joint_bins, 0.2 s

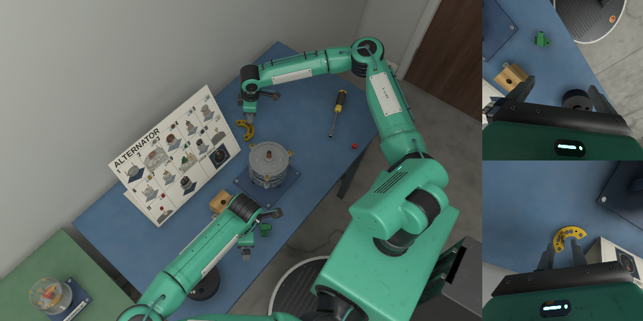R joints 102 46 -113 87 99 -76 8, 656 -314 84, 0 0 -100, -51 86 0, 34. L joints 108 37 -101 133 -80 80 -48, 384 109 152, 0 0 -100, -61 79 0, 110. Torso joints 585. Camera 146 429 1306, 30 -40 -87, -82 -58 -2

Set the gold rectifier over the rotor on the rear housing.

126 127 126 127 127 132 128 78 125 122 127 126 125 126 133 162 128
